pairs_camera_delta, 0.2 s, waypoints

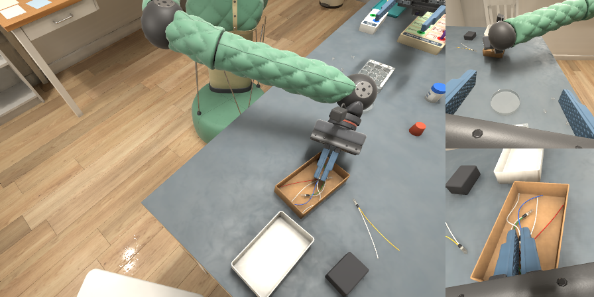R 236 63 602, -37 93 6, -87 -37 32, 5. L 478 -343 670, -71 70 -8, -59 -53 60, 110. Camera 571, -6 -59 -81

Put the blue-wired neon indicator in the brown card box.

R: position x=+1 y=+7 z=+8 rotation rx=-0.4 ry=+0.1 rz=+0.0 grip=+8 | L: position x=+0 y=+0 z=+0
